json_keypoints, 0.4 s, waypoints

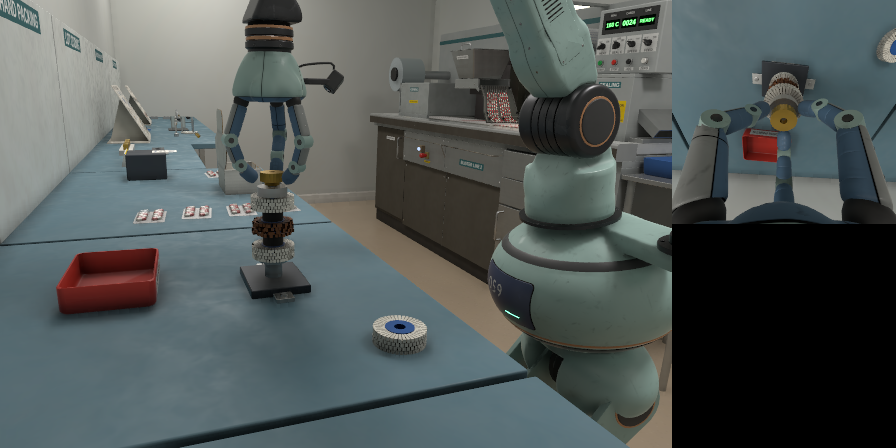R 478 110 159, 0 0 -100, 29 96 0, 38, tips 0 -27 146, 24 13 147, -23 14 146. Base. Camera 533 784 264, -20 -95 -26, -98 20 2
{"arm": {"points": [478.6, 109.7, 278.7, 469.9, 81.8, 158.8, 486.8, 137.3, 158.7], "thumb": [0.0, -26.8, 146.2], "index": [23.9, 13.3, 146.9], "middle": [-23.3, 13.5, 146.2]}, "base": [0.0, 0.0, 0.000]}

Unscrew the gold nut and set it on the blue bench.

{"arm": {"points": [478.3, 109.4, 278.5, 450.6, 98.8, 158.6, 505.5, 120.0, 158.4], "thumb": [0.0, -27.3, 146.2], "index": [23.9, 13.4, 146.9], "middle": [-22.2, 13.2, 146.0]}, "base": [-0.8, -0.2, 0.000]}
